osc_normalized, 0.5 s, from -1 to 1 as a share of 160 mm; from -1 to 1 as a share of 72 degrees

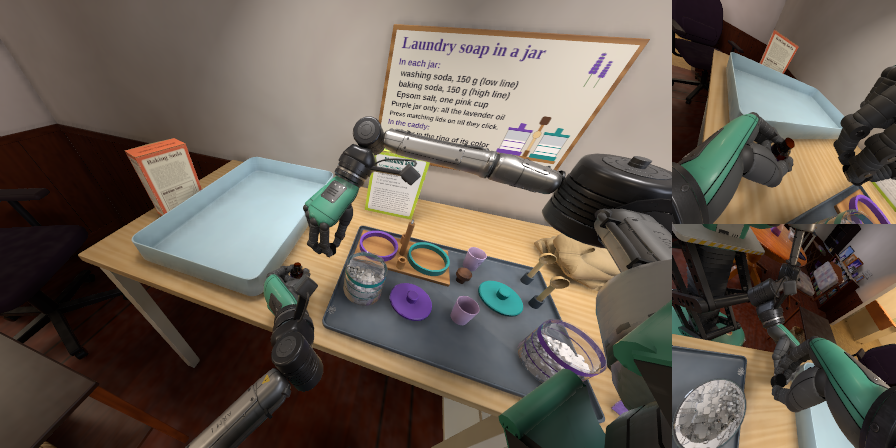R 447 -181 163, 1 0 -100, -37 93 0, 14, tips 15 30 124, 24 58 126, 7 59 125, -10 43 56, -22 42 51. L 474 -124 80, 63 -68 -39, -73 -68 1, 0, tips 15 -37 122, 17 -54 124, 6 -46 61, -10 -43 56, -22 -42 51. Base. Head -24 33. Camera 137 -37 504, 69 -34 -64, -40 -91 5

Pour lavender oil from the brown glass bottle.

[-0.130, -0.570, 0.383, 0.004, 0.006, -0.589, 0.99, 0.000, 0.006, 0.000, 0.000, 0.000, 0.000, 0.000, 0.000, 0.000, 0.000, 0.000, 0.000, 0.000, 0.000, 0.000, 0.007, -0.004, 0.539, 0.000, 0.000, 0.000, 1.00, 0.015, -0.050, -0.033, 0.015, 0.059, -0.036, 0.000, 0.000, 0.000, 0.000, 0.000, 0.000, 0.000, 0.000, 0.000, 0.000, 0.000, 0.000, 0.000, 0.000]
